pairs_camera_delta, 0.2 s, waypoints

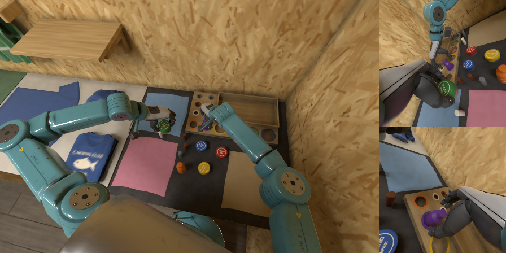R 80 -30 808, 5 48 88, -29 -83 47, 68, tips 15 6 124, 21 89 126, 4 89 125. L -103 -2 707, 6 47 88, -87 45 -18, 44, tips 16 -16 124, 21 -75 125, 4 -76 125. Base. Camera 781, -6 -47 -88

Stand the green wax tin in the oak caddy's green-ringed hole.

R: position x=-2 y=-15 z=-30 grip=+4 thumb thumb_x=+0 thumb_y=-2 thumb_z=+0 index index_x=+0 index_y=+1 index_z=+0 middle middle_x=+0 middle_y=+2 middle_z=+0 | L: position x=+0 y=+0 z=+0 grip=-15 thumb thumb_x=+1 thumb_y=-17 thumb_z=-3 index index_x=+0 index_y=+11 index_z=-2 middle middle_x=+0 middle_y=+7 middle_z=-2 | base forward=+0 left=+0 turn_left=+0.0
